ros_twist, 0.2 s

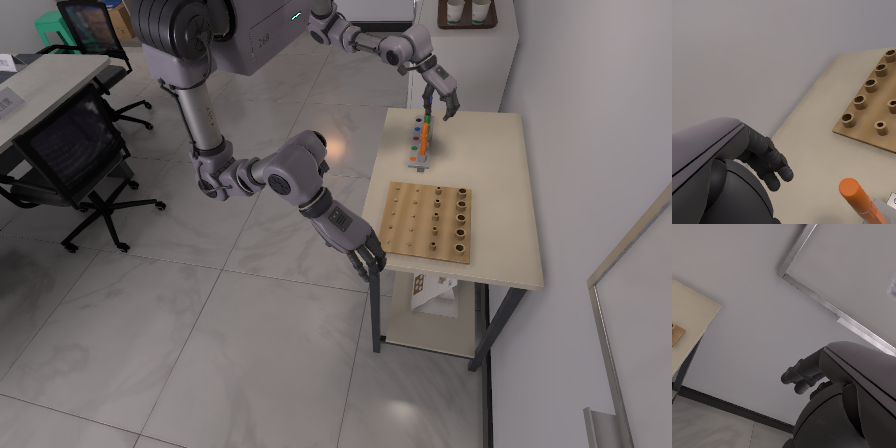R 381 -279 242, 0 0 -100, 100 0 0, 96, tips 15 -12 123, 26 105 124, 5 106 125, -16 106 122, -40 102 103. L 352 347 169, 2 -1 -100, -99 16 -2, 45, tips 15 -17 124, 23 -77 125, 5 -78 126, -11 -40 66, -27 -37 59. Base. Camera 606 -638 849, -37 52 -77, 87 48 -10

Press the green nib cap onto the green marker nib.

right_twist: {linear: {x: 0.000, y: 0.000, z: 0.000}, angular: {x: 0.00, y: 0.00, z: 0.00}}
right_gripper: {position: 0.096}
right_thumb: {thumb_x: 0.000, thumb_y: 0.000, thumb_z: 0.000}
right_index: {index_x: 0.000, index_y: 0.000, index_z: 0.000}
right_middle: {middle_x: 0.000, middle_y: 0.000, middle_z: 0.000}
right_ring: {ring_x: 0.000, ring_y: 0.000, ring_z: 0.000}
right_little: {little_x: 0.000, little_y: 0.000, little_z: 0.000}
left_twist: {linear: {x: -0.001, y: 0.004, z: -0.002}, angular: {x: 0.00, y: 0.00, z: 0.00}}
left_gripper: {position: 0.046}
left_thumb: {thumb_x: 0.000, thumb_y: 0.000, thumb_z: 0.000}
left_index: {index_x: 0.000, index_y: 0.000, index_z: 0.000}
left_middle: {middle_x: 0.000, middle_y: 0.000, middle_z: 0.000}
left_ring: {ring_x: 0.000, ring_y: 0.000, ring_z: 0.000}
left_little: {little_x: 0.000, little_y: 0.000, little_z: 0.000}
cmd_vel: {linear: {x: 0.000, y: 0.000}, angular: {z: 0.00}}
